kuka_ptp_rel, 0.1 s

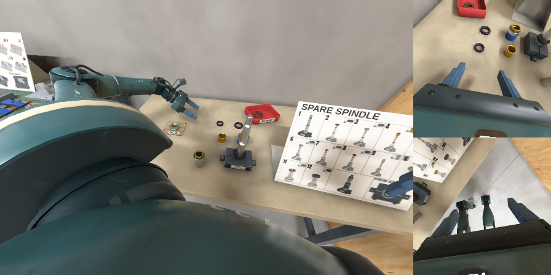R joints 110 44 -89 113 -70 98 -109, 387 -155 275, 0 0 -100, 0 -100 0, 110. L joints 66 88 -90 73 -26 55 -93, 449 517 89, 53 -56 -64, -73 -68 -1, 74. Torso joints 336. Base. Head 46 46. Camera 85 58 505, 48 50 -72, 72 -69 0

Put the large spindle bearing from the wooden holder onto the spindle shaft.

L: PTP_REL {A1 -1.53, A2 0.20, A3 -0.58, A4 -3.24, A5 1.88, A6 4.65, A7 -5.48}
